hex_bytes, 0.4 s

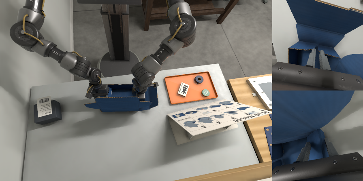R -161 845 236, 18 85 -49, -98 18 -5, 45. L 55 834 276, 0 100 -1, 3 -1 -100, 13. Base. Camera 910, 4 94 35, 100 -4 0

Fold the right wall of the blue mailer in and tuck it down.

79F8248A26FF811764B24800800800800800800DF6800800800
